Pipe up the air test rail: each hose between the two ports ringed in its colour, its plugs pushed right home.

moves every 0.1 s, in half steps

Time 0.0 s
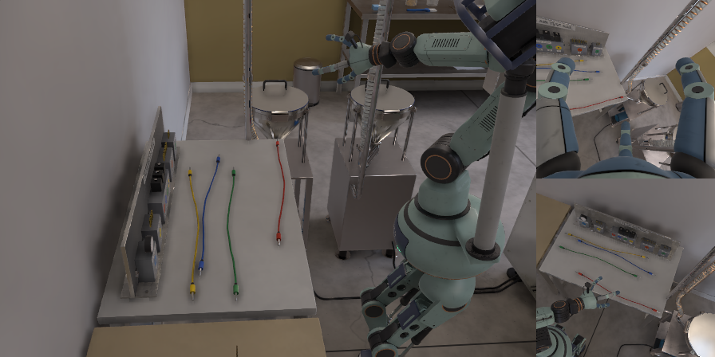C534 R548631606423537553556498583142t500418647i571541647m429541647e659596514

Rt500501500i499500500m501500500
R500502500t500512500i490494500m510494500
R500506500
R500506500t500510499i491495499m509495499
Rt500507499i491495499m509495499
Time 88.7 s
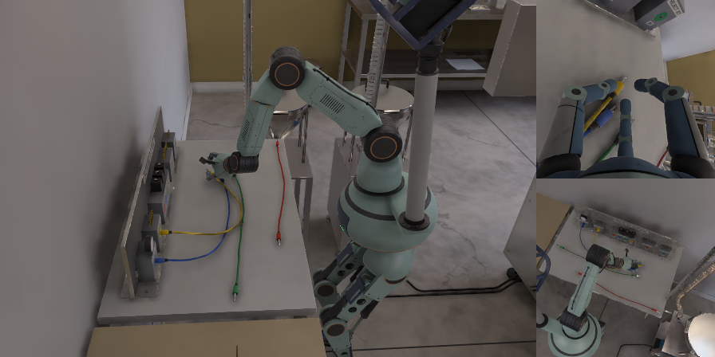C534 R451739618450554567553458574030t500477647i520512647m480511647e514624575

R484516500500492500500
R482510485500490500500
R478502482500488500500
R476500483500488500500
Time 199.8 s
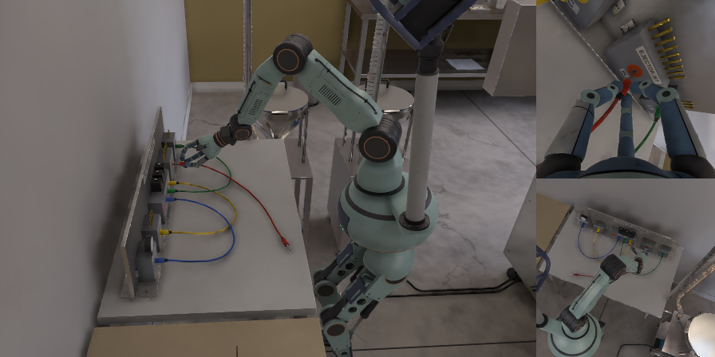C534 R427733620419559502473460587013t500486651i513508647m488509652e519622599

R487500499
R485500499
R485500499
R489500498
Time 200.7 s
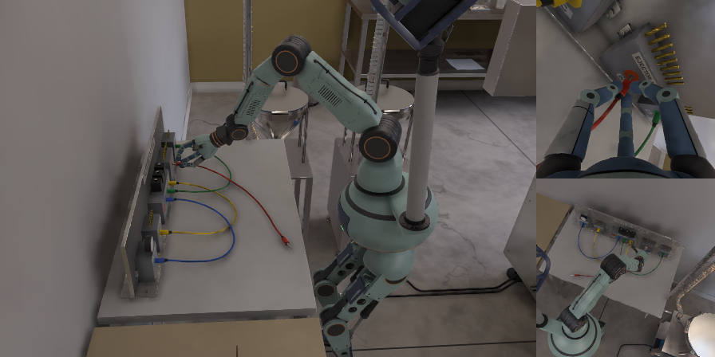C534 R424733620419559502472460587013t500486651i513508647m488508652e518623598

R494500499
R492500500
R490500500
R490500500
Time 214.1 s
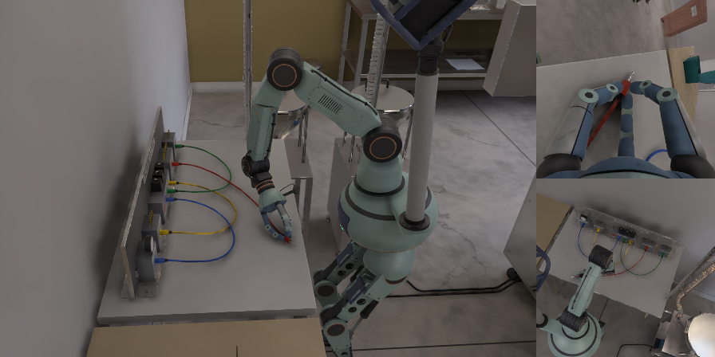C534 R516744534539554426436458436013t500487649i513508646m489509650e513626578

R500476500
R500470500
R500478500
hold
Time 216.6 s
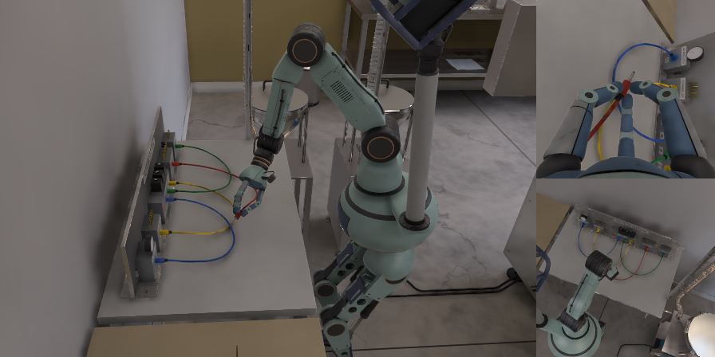C534 R479730545461559429409463519013t500487649i513508646m489509650e528610583

R445498510504536499500
R444498508502538500500
R446498508502538500500
R446498508504536499500
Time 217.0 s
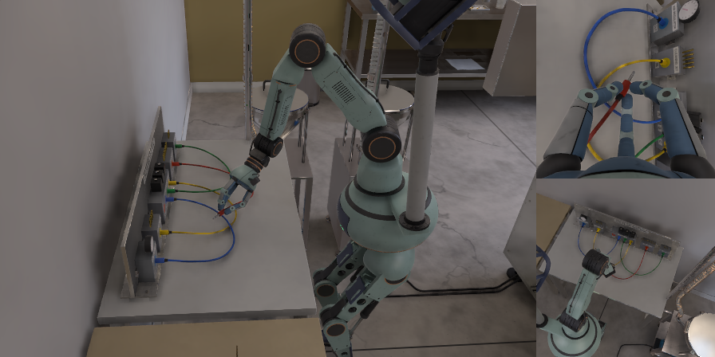C534 R468729547446560442416463540013t500487649i513508646m489509650e528609579

R446498508504536499500
R447498510502538500500
R445498510502538500500
R444500508504538499500
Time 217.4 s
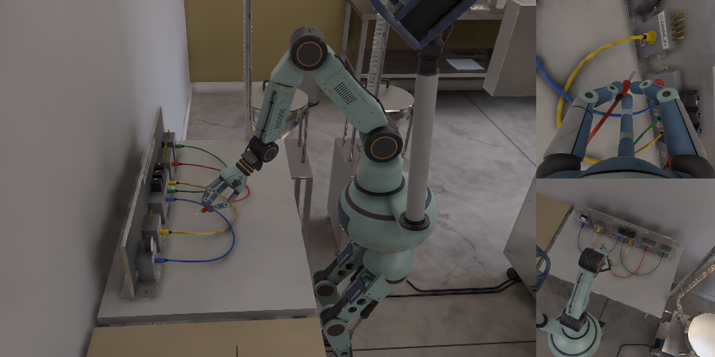C534 R454729550431562462432463563013t500487649i513508646m489509650e528609574

R444500508504538499500
R444502508504538499500
R445504510502538500500
R449510511502536500500
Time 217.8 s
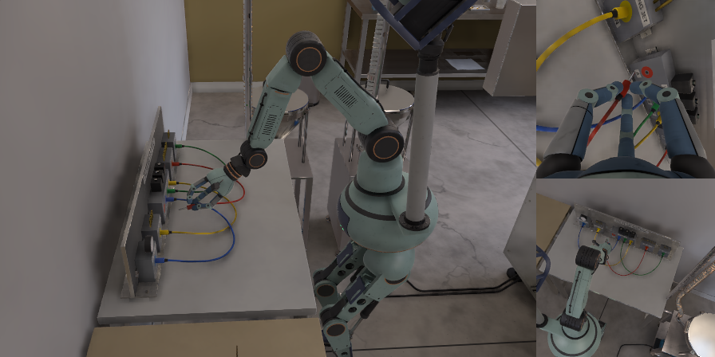C534 R442729552424563483451462579013t500487649i513508646m489509650e526611568

R455516510504534499500
R464514506502526500500
R476510501502518500500
R488506501502510500500
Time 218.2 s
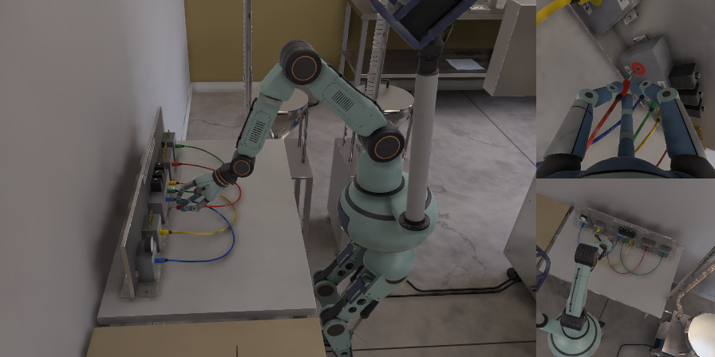C534 R435732554423564498466462586013t500487649i513508646m489509650e522616563

hold
R498500500
hold
hold
hold
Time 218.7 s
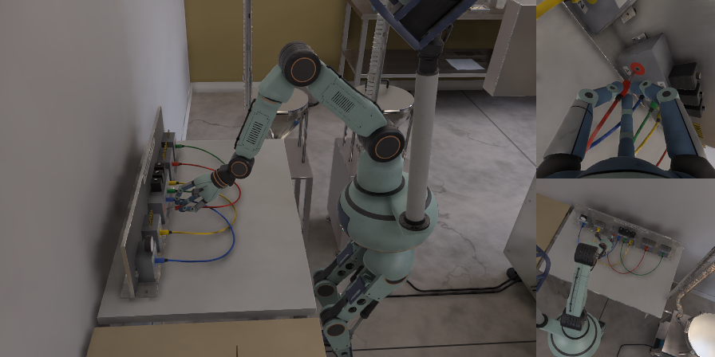C534 R433733554423564501469461587013t500487649i513508646m489509650e522616563

R498500498501504504500
R496498499499508506500
R494498499
R492500500
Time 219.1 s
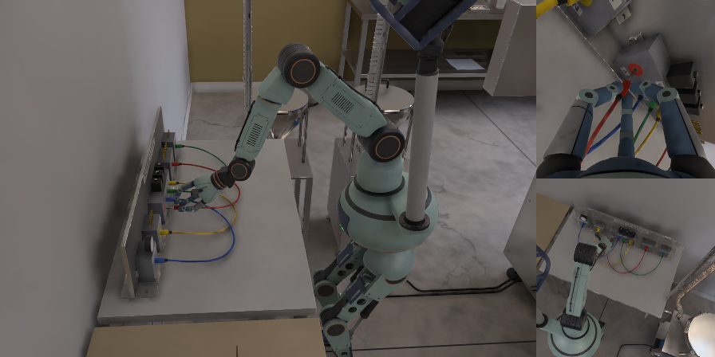C534 R433732554422562503473461588013t500487649i513508646m489509650e521617562

R487500499
R485500499
R485500499
R487500499
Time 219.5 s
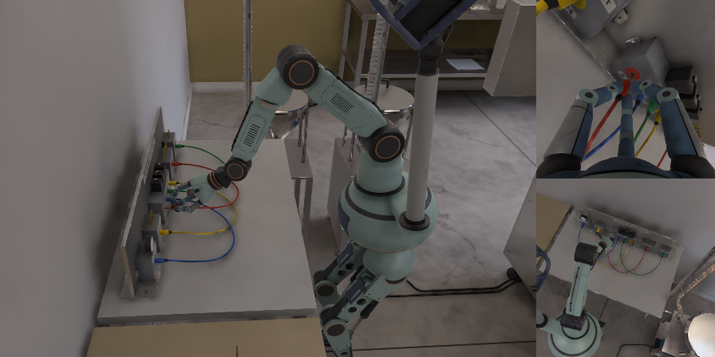C534 R430732554422562503473461588013t500487649i513508646m489509650e520618562

R492500500
R494500499
hold
hold
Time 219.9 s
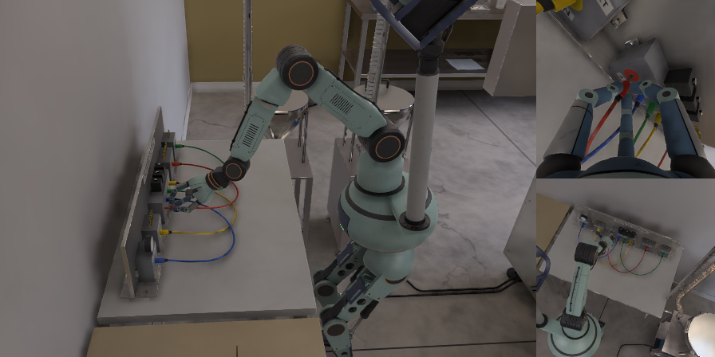C534 R429732554422562503473461588012t500487649i513508646m488509650e520618562

hold
R494500499
R490500500
R488500501
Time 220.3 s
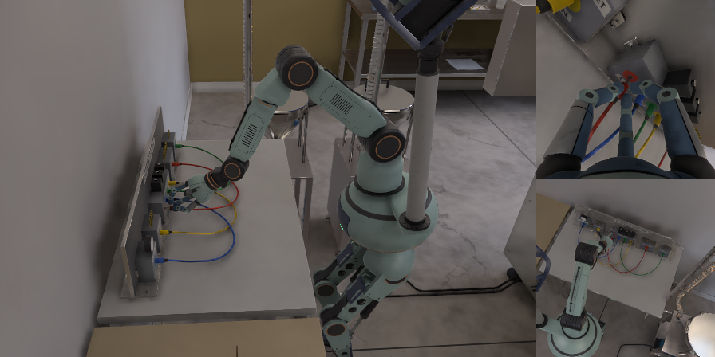C534 R428732554421562503473461588009t500490648i513508646m490506649e520619562

R489500498
Rt500502499m503495498
Rm502495498
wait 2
R498502500t500501500m501497499
R496500499t500500501m500500501
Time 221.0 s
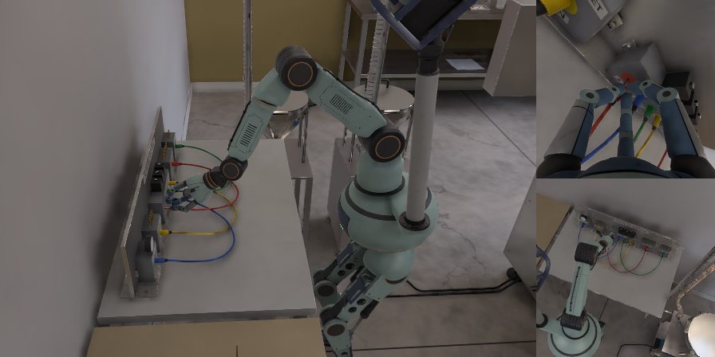C534 R427732554421562503473461588008t500490647i513508646m491506648e519619562

Rt500498500i502501500m498501500
Rt500495500i504502500m496502500
R500500500t500487499i509505500m488506499
R500500502500500502500t500486499m487506498
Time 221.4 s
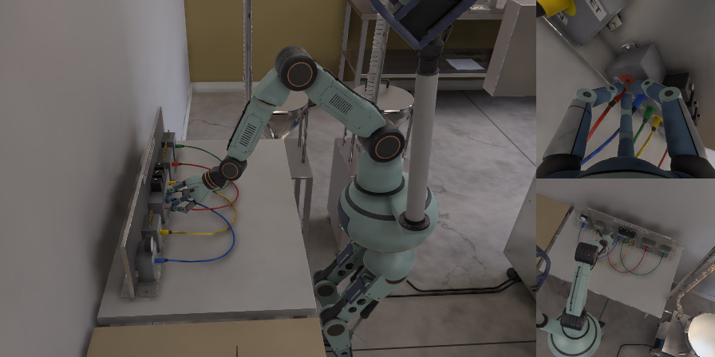C534 R426732554421562503473461588013t500487648i515509646m489508648e519619562

R502502502500500508500t500492499i503501500m490504498
R506506501499498515500i499499500m497501499
R511510502500494520500t500501500m501499500
R513512503500492527500
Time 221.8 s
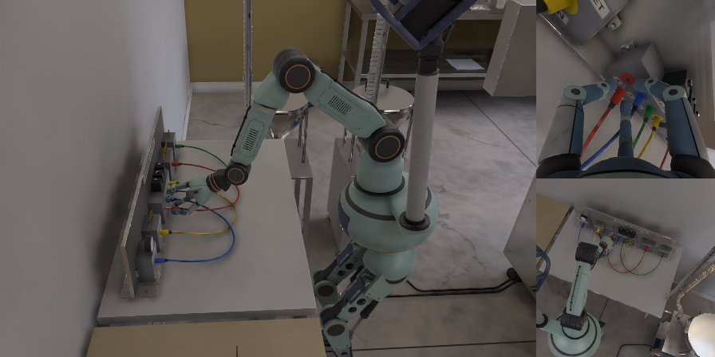C534 R427733554416554502475458587030t500477647i519511646m479512647e517621562

R515512501499490533500t500501500
R515514501499490533500
R513514503501492531500
R513512503500492529500
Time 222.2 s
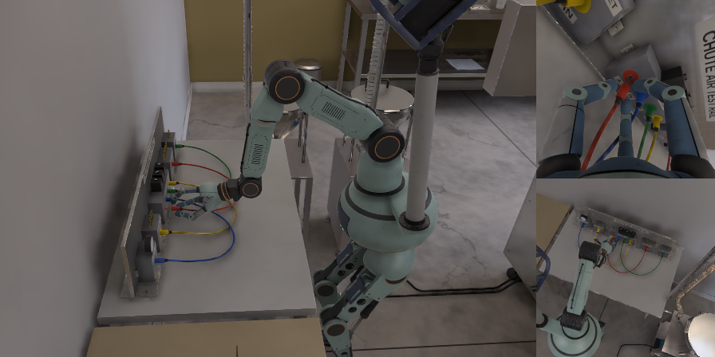C534 R430735554406533496480453586028t500478647i519511646m481511646e511630562

R511510502499494523500
R506506501499496515500
R502504502500498508500
hold
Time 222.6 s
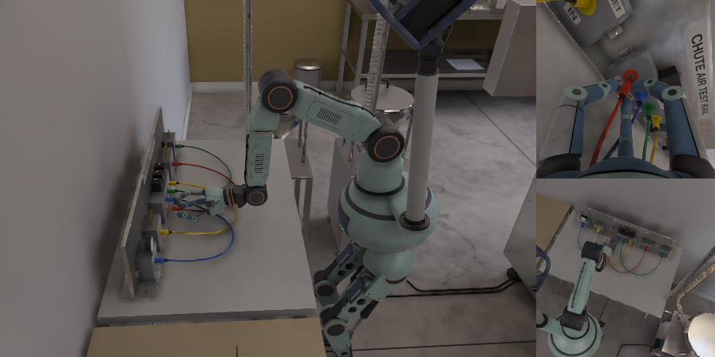C534 R432736554403522492482451585028t500478647i519511646m482511646e507637562

hold
hold
R498504502m498499500
R497508505
